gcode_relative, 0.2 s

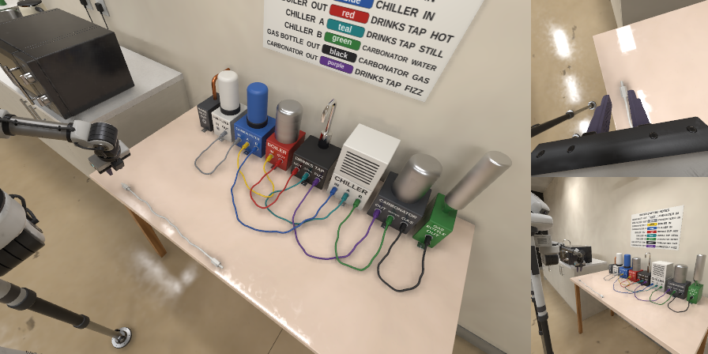R 551 218 129, 3 42 -91, 100 -5 1, 28. Base. Camera 336 -554 829, 55 35 -76, 57 -82 3

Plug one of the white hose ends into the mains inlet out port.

G91 G1 X0.9 Y1.7 Z-21.2
